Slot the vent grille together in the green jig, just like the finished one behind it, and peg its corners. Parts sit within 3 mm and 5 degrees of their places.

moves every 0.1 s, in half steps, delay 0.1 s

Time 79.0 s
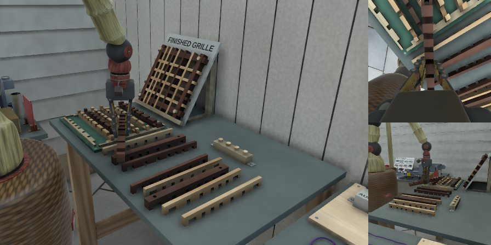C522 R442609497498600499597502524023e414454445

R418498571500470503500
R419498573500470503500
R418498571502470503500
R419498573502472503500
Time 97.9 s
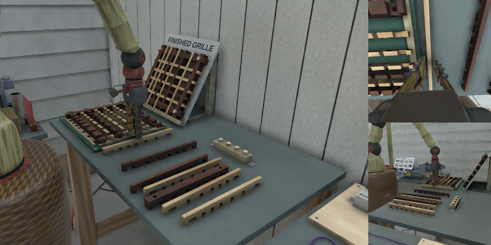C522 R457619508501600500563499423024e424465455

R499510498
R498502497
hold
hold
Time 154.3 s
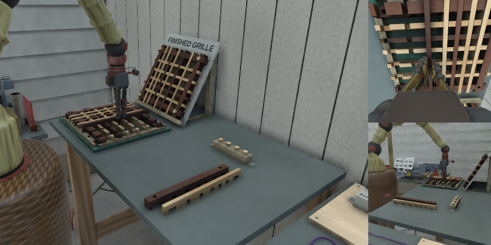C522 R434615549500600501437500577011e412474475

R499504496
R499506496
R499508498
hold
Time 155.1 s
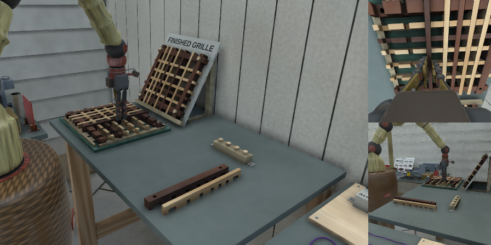C522 R434616549500600500437500577011e412475475

hold
R498498497500500500510
R498494497500500500507
R498484497
R496474498
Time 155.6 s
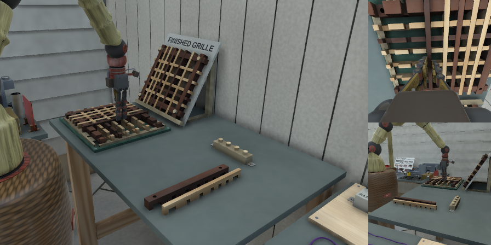C522 R434616549500600500437500577012e412475475

R489476508
R481490518
R486506515
R494514505
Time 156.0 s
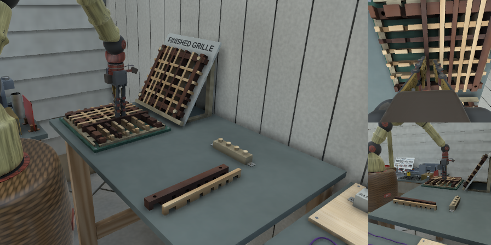C522 R431613552500600500437500577018e410475476

R499512498
R500504497502500499500
R499500496
R498500497
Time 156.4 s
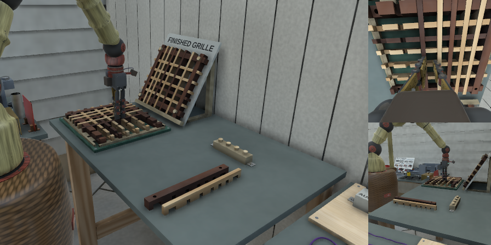C522 R431616552501600501437500577018e410476477

R498504497
R498506497
hold
hold
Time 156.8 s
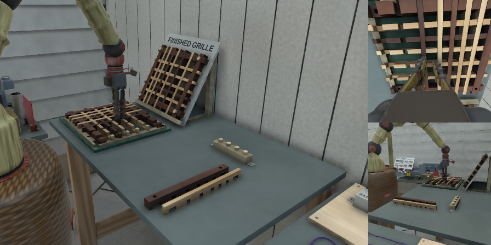C522 R431616552501600500437500577018e410476477

R499488496500502500506
R503472488501506502500
R523456464503520500500
R543454432502536499500
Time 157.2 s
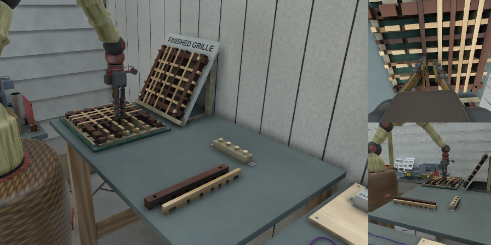C522 R433612550501600501442500581019e411472473

R556466413500552500500
R559482408498562501500
R561494410498568501500
R561496410499570498500
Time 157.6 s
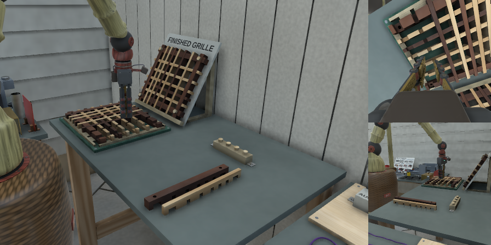C522 R446607531500600501482499598024e416464461

R559498408499570498500
R559496408499570498500
R561496407497570500500
R561496407497570500500
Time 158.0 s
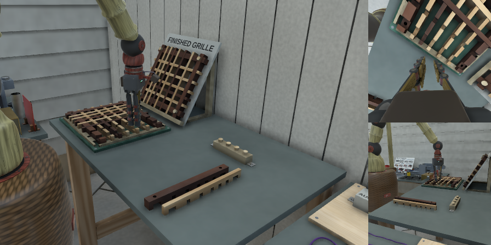C522 R459607511501600501534499594024e422460451

R562496408499570498500
R562496408499570498500
R559496408500570500500
R559498408499570498500
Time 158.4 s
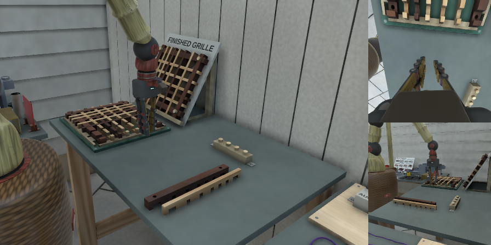C522 R473607492501600501577499564024e428457441

R561498407497570500500
R562496408497570500500
R562496408499568498500
R561496407499568498500
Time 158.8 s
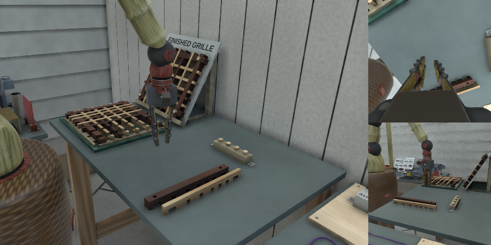C522 R486607472501600501599499517024e434456432

R561498407499570498500
R562498408497570500500
R562498408497570500500
R562500408499570498500
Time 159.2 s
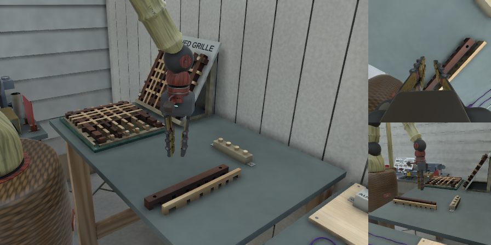C522 R499607453500600500594500465024e441456423

R559506411499566498500
R557512415497558500500
R549520431497544500500
R536528447499528498500
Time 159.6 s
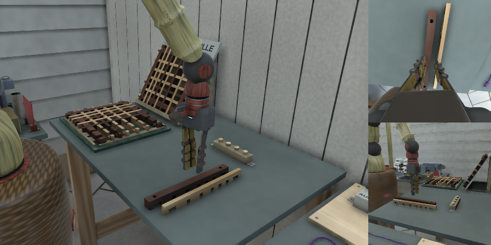C522 R511611435500600500571500429024e449460416

R521530470499514498500
R505524486499506498500
R500512497
hold
